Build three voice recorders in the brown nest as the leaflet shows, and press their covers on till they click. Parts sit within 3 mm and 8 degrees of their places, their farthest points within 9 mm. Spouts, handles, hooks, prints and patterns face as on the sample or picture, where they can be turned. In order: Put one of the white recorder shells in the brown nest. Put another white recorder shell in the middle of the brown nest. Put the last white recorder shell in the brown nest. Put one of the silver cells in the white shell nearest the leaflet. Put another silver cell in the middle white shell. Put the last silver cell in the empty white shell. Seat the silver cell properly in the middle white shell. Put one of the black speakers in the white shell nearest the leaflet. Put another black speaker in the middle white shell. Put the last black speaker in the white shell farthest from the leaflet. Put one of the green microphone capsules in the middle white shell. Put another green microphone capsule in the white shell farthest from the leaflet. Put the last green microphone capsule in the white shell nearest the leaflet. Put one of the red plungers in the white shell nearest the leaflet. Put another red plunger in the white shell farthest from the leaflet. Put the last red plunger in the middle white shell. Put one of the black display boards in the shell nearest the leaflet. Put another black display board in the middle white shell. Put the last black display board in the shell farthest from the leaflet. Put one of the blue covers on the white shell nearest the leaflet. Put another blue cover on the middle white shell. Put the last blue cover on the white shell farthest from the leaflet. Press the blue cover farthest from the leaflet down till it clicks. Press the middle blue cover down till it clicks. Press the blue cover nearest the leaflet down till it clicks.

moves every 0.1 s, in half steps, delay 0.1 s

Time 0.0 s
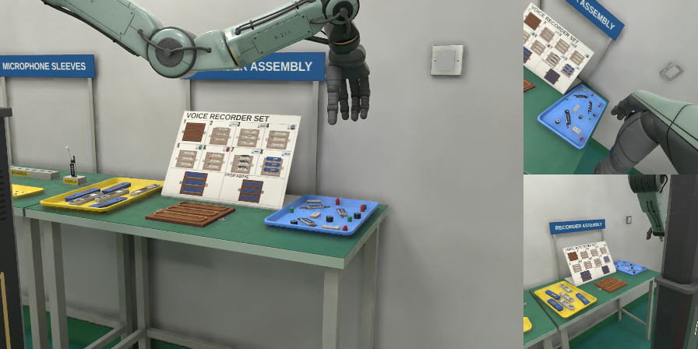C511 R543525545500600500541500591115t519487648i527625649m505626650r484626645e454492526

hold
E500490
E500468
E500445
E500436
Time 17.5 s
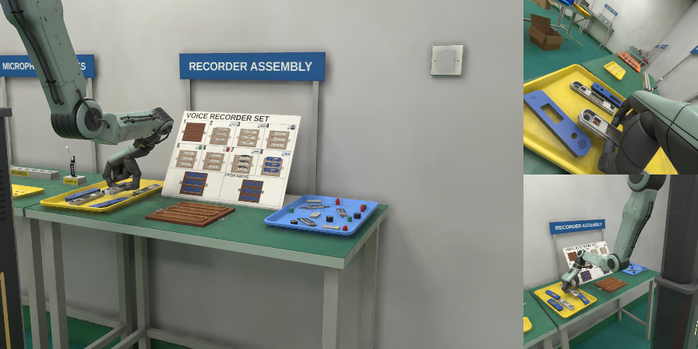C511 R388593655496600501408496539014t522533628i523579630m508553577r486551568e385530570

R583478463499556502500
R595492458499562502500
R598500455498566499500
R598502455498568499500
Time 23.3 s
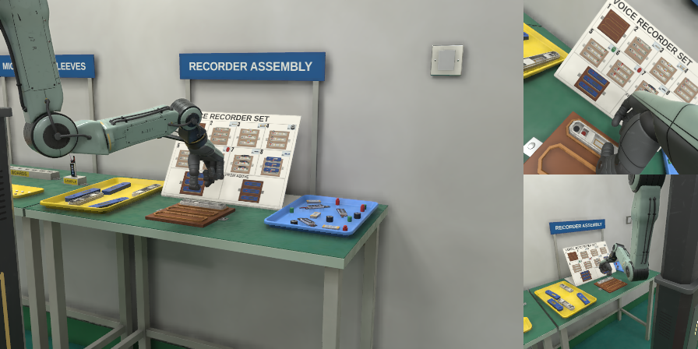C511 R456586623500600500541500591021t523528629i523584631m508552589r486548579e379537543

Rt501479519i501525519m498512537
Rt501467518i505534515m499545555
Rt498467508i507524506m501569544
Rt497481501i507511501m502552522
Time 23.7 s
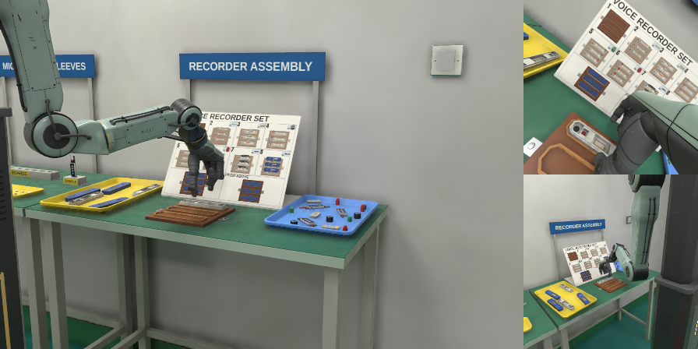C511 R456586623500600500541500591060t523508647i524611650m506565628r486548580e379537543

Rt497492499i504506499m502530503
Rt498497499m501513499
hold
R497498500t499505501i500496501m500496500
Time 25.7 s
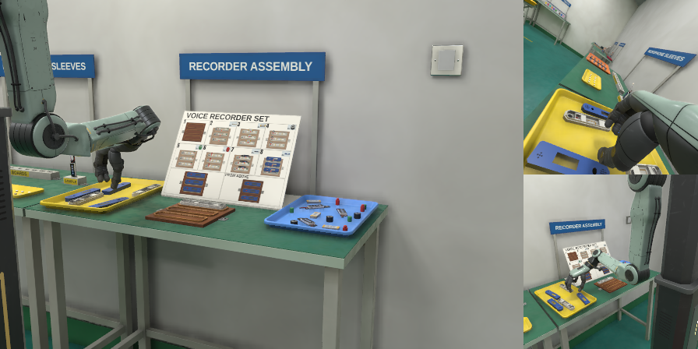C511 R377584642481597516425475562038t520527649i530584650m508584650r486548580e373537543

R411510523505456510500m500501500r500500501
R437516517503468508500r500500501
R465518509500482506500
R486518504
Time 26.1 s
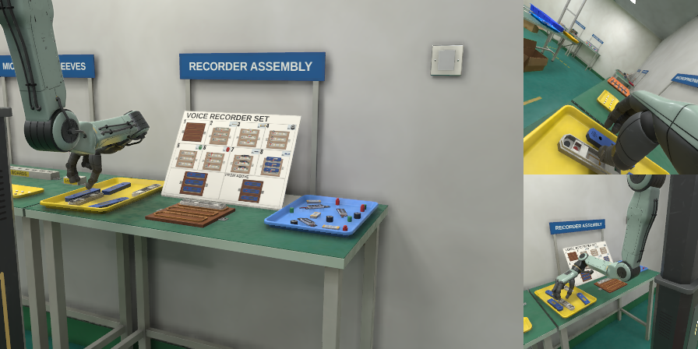C511 R358585647471595511411469534035t520529649i530583650m508583650r487548580e376535555

hold
R500502500502500501500
hold
hold
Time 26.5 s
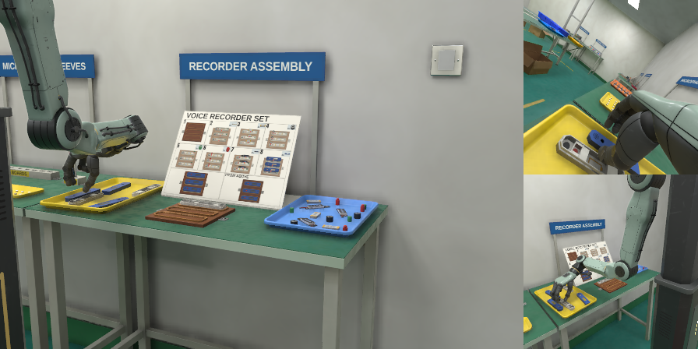C511 R355588648469595510410467529036t519529649i530583650m508584650r487548580e376535556

hold
R500504500
R501510498
R501516498
R500520500
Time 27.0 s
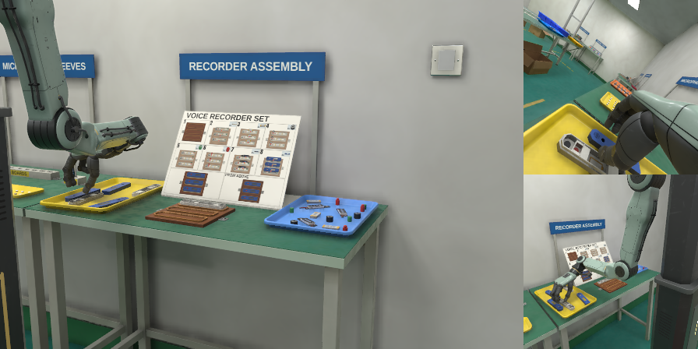C511 R355589648469594510410467529036t519529649i530583650m508584650r487548580e376535556

R500516500
R500510500
R507506498
R512502495
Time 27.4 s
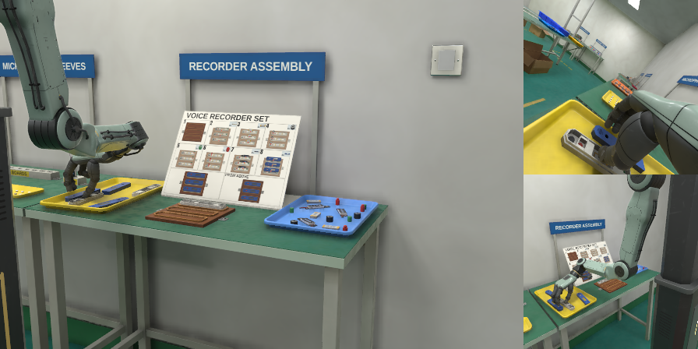C511 R355593648469594510410467529036t519529649i530583650m508584650r487548580e376535557

R519500493
R526500491
R524500491
R515498495
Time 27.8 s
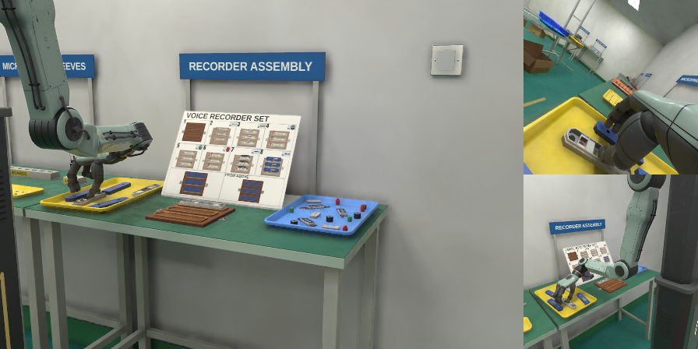C511 R359593646469594510410467529036t519529649i530583650m508584650r487548580e377535557

R507494498
R503490500
R500486500
R500484500498500499500
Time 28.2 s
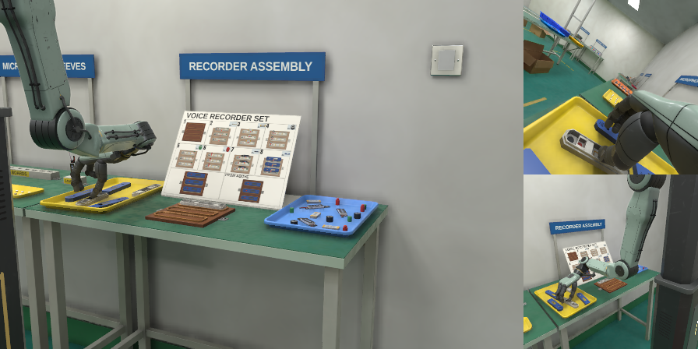C511 R362592646469594510410467529036t519529649i530583650m508584650r487548580e378535556

R504486498495500488500
R508492497491500476500
R510498495489500467500
R511500496488500463500
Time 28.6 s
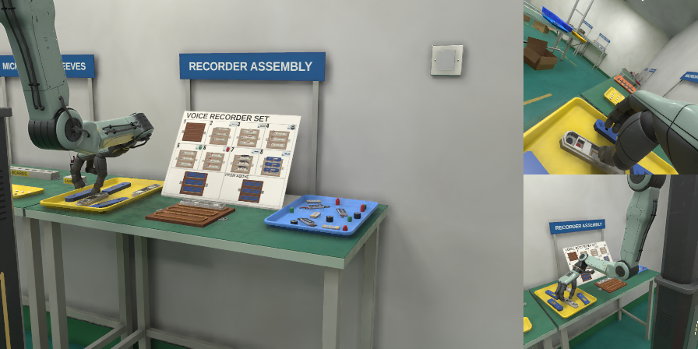C511 R363589645478597507408477530036t519529649i530583650m508584650r487548580e377535556

R510504498491500471500
R507508498496500483500
hold
R500502500
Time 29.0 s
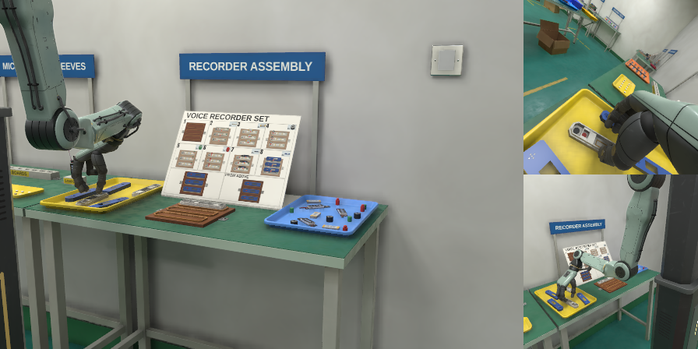C511 R366590644499600500405499531036t519529649i530583650m508584650r487548580e375535556

hold
hold
hold
R500502500500498500500t500498500i500502500m500502500
R500502500498496499500
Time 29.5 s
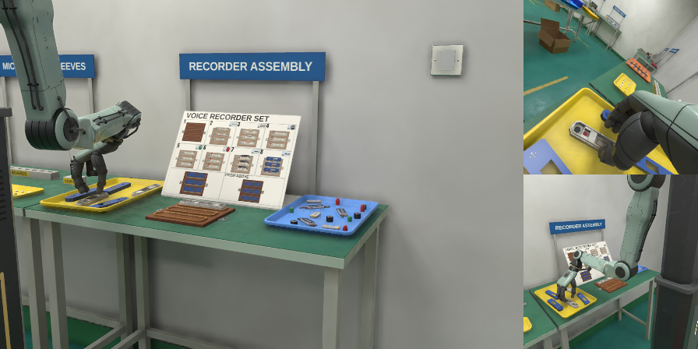C511 R366591644500600500405499531036t519529649i530583650m508584650r487548580e375535556

R501504498498492499500
R500506497500490500500
R500508497500492500500
R501510498500494500500
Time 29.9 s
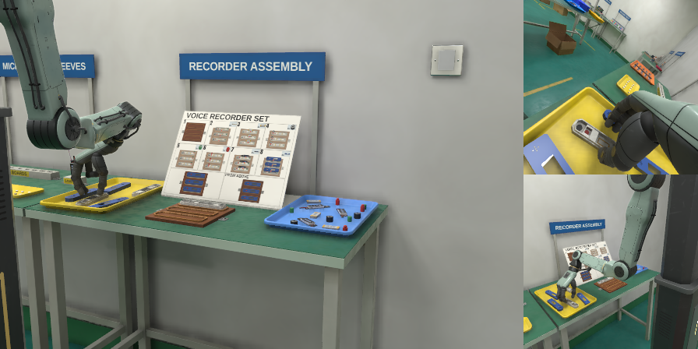C511 R366592644500600500403500526039t519527649i530585650m508586650r487548580e375535558

R500518500
R500526500
R500522500
R500512500
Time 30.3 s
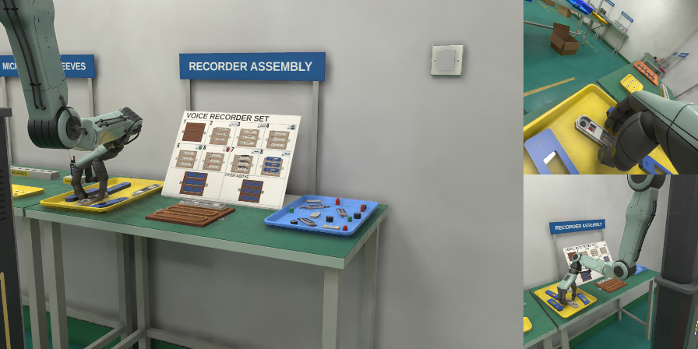C511 R366596643500600500403500523039t519527649i530585650m508586650r487548580e376534558

hold
hold
R500504500
Rt500504500i500497500m500497500
Rt500506500i500495500m500495500
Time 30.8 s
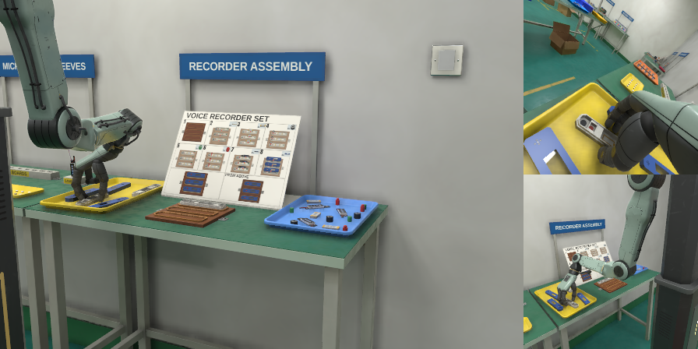C511 R366597644500600500403500524039t520527649i530585650m508586650r487548580e376534558

hold
Rt500506500i500495500m500495500
Rt500506500i500495500m500495500
Rt500503500i500495500m500495500
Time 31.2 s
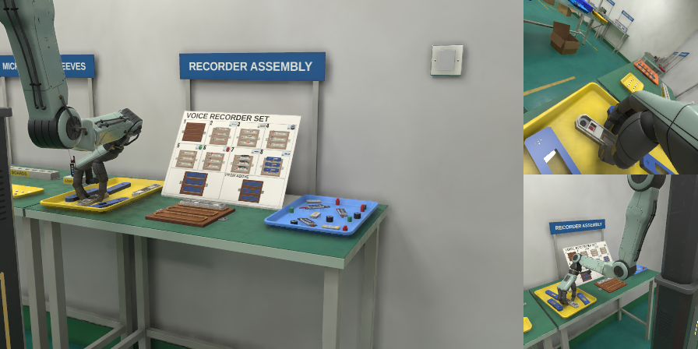C511 R366597644501600500403501524030t520530649i530579650m508580650r487548580e376534558

Rt500504499i500499500m500500499
Rt500507498i500499499m500499499r500500497
Rr500500496
Rt500509498i500497499m500497499
Rr500500496
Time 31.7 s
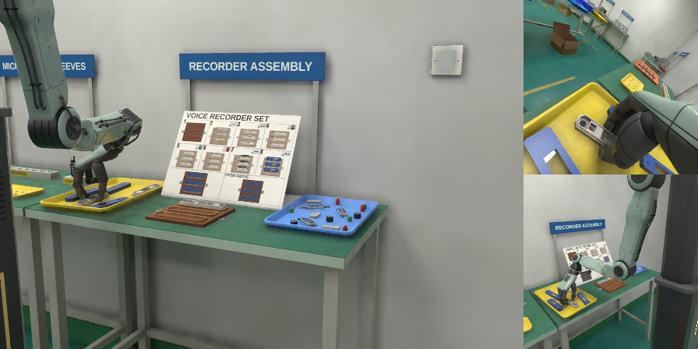C511 R366597644501600500403501524029t520531649i531579650m508579650r487549577e376534558

hold
Rr500500497
R498500499r500501498
R498494499
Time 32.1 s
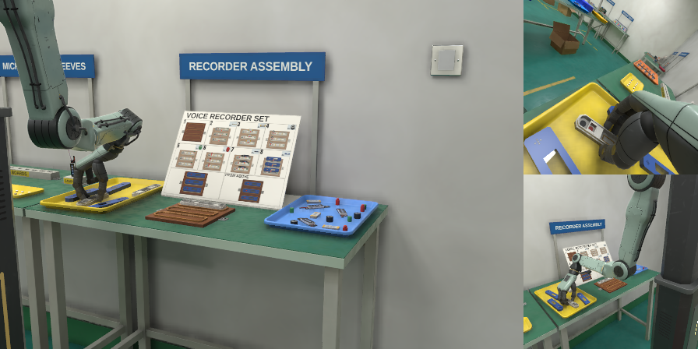C511 R366597644501600500403501524028t520531649i531579650m508579650r487549573e376534558

R503476497499502502500
R510454495500506500500
R526444491500516500500t501507499i499496499r500501499
R548450481500528500500
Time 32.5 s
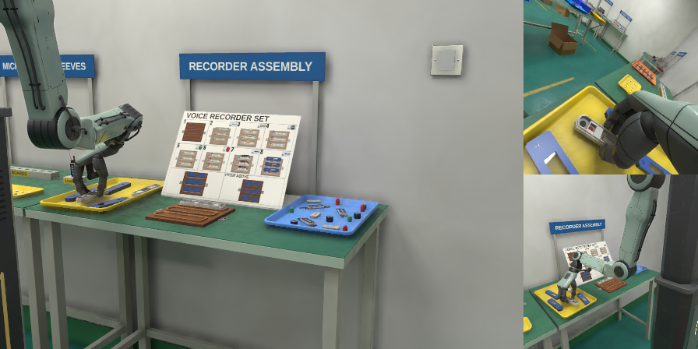C511 R367591643500600500403500526028t519532649i531579650m508579650r487550572e375535557

R568466471500540500500
R580486466499548502500
R586498466497552500500
R588500466498554499500
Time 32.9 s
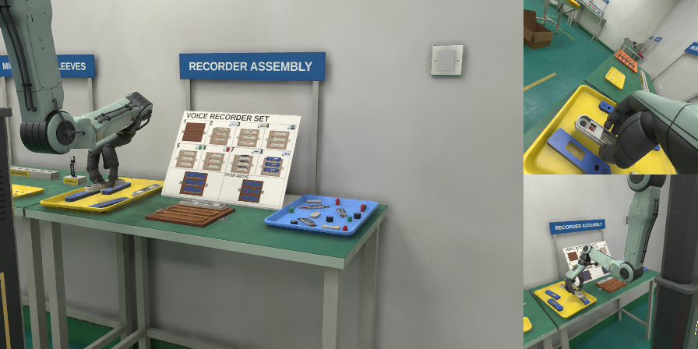C511 R381584637499600500415499552028t520532649i530578650m508579650r487550571e375536548

R590502464498554499500
R588502463498554499500
R588500463500554497500
R590500464500554497500
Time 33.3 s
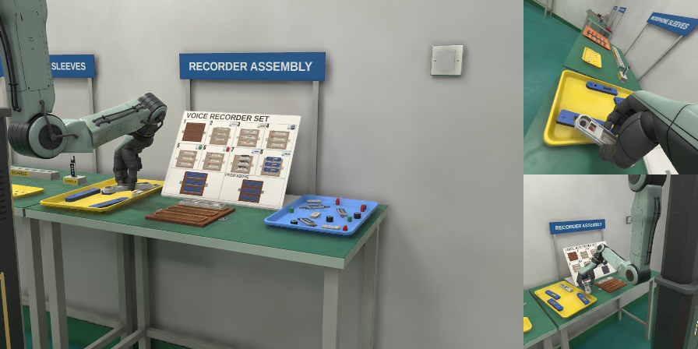C511 R400584629498600499443499582028t520532649i530578650m508579650r487550571e372537539

R590502464498554499500
R588502466497554497500
R588502466497554497500
R590502464498554499500
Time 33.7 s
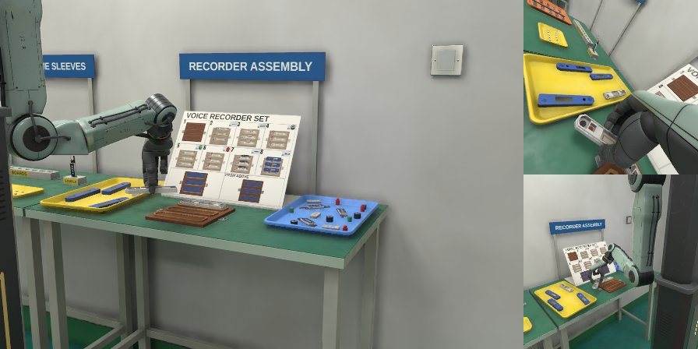C511 R420584622498600500481500598028t520532649i530578650m508579650r487550571e369537535

R590504464498554499500
R587508464500552497500
R577518469500546497500
R562534475497538497500
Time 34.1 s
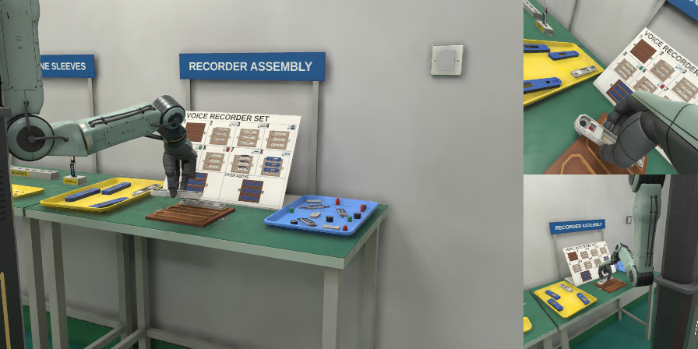C511 R440585614498600500521500598028t520532649i530578650m508579650r487550571e369537535

R543538484497526497500
R521530492500514497500
R507518498
hold
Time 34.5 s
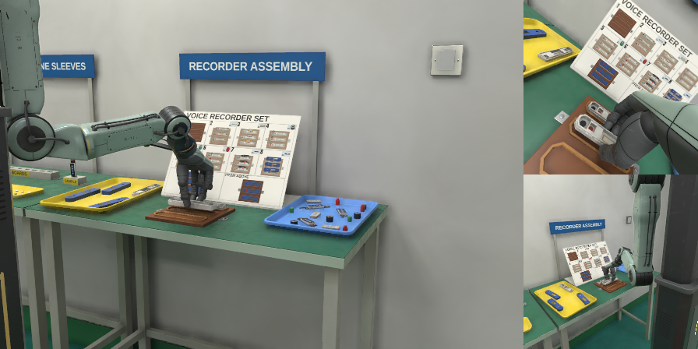C511 R449591610498600500541501591028t520532649i530578650m508579650r487550571e369537536

R500500500
hold
hold
hold
R499504502497502500500
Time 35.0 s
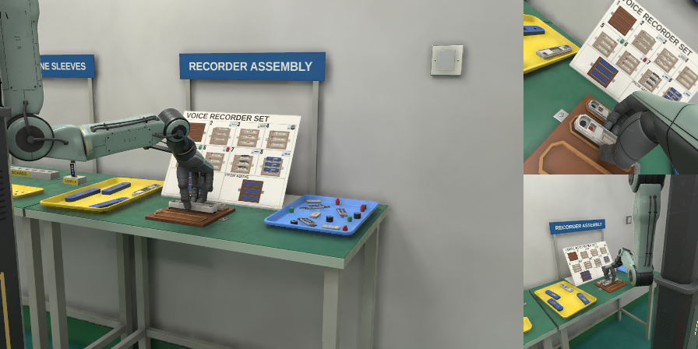C511 R449592610499600500541501591028t520532649i530578650m508579650r487550571e369537535

R497508500494502500500
R499508502496502499500
R500506500
hold
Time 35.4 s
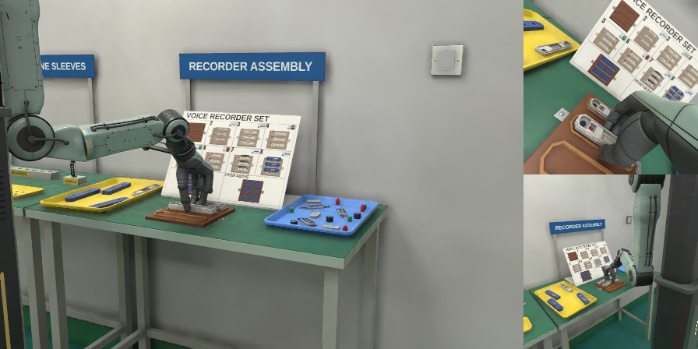C511 R449594610499600497542503590028t520532649i530578650m508579650r487550571e369537535

hold
R500502500
hold
Rt502508499
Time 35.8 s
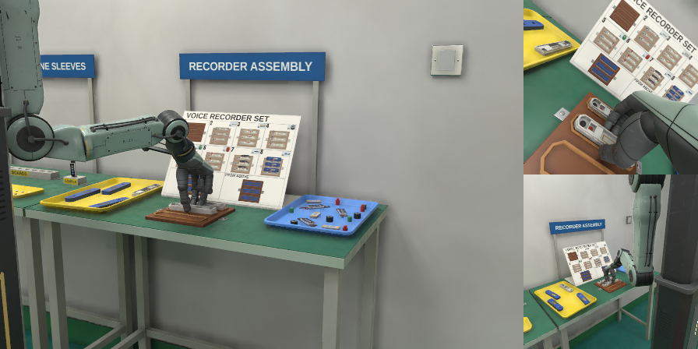C511 R449594610499600497543503590028t520531649i530578650m508579649r487550571e369537535

hold
hold
Rt500504499i500498500m500499500
Rt499500500i500499500m500499500
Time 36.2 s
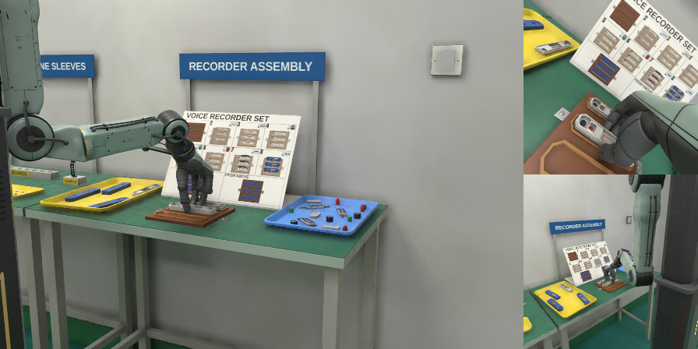C511 R449594610499600497542503590028t520532649i530578650m508579649r487550571e369537535

Rt500499500i500501500m500501500
hold
Rt500499500i500502500m500502500
Ri500502500
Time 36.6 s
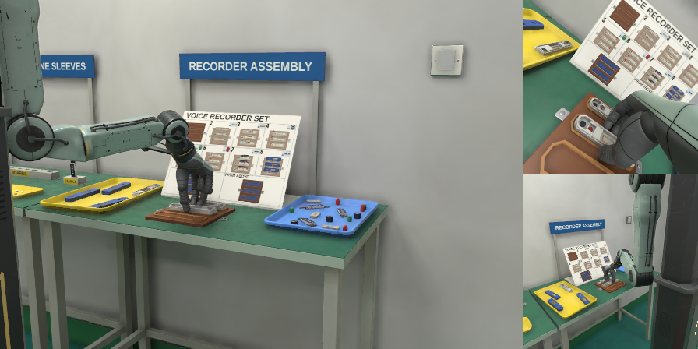C511 R449594610499600497542503590031t520530650i531579650m508579649r487550571e369537535

Rt500496499i500504500m500506500
Rm500506501
Rm500506501
Rt499500500m500501500r500499503
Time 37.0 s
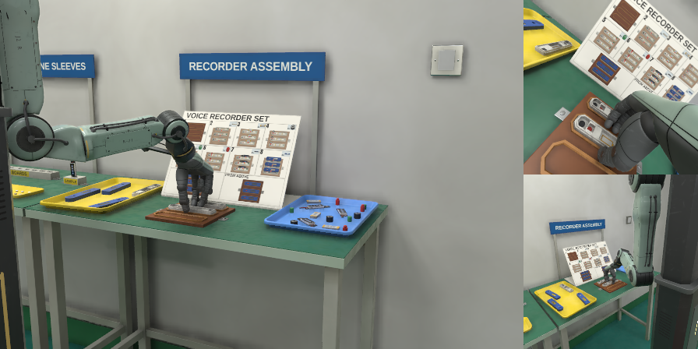C511 R449594610499600497543503590039t520526649i531583650m508585649r487550571e369537535

R500500500t500501500m500499500r500498506
Rt500502500r500499506
Rr500499505
hold
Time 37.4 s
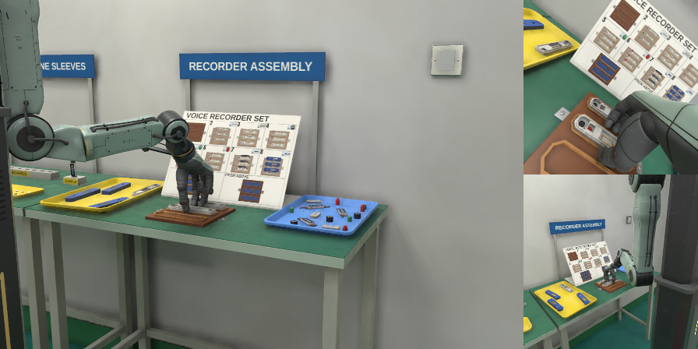C511 R449594610499600497543503590038t520527649i531584650m508584650r487549577e369537535

hold
Ri500501500r500500501
R500496500
R500490500
R495476506500504500500
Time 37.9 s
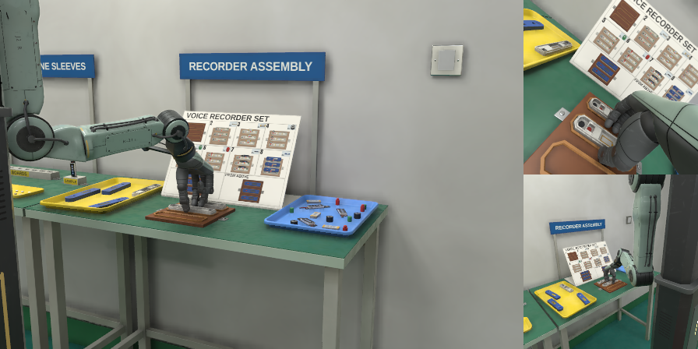C511 R449594610499600497543503590038t520528649i531584650m508584650r487548580e369537535

R486458517500510500500
R474454530500518500500
R460466545500528500500
R451480556500534500500
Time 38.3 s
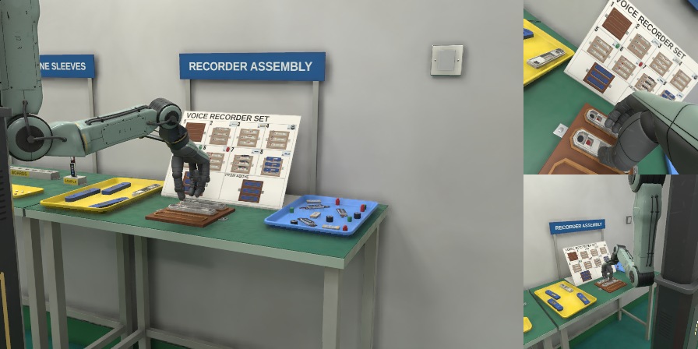C511 R446586613499600497550503587038t520528649i531585650m508584650r487548580e368537534

R450490557503534500500
R453496557503534500500
R453498557503536500500
R451500559503536500500
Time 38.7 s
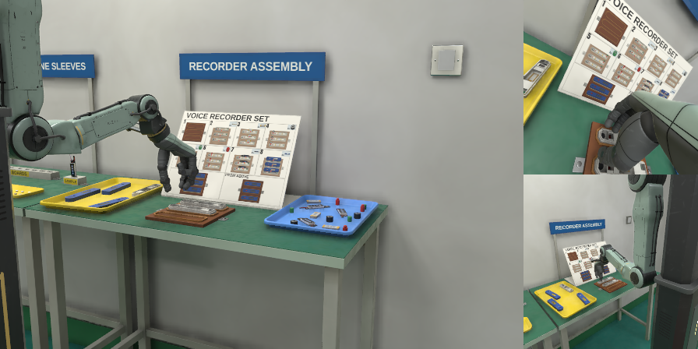C511 R434583628499600498573502568038t520528649i531585650m508584650r487548580e368537533

R449500559500536500500
R450498560500536500500
R451498559503536500500
R463498542503528500500
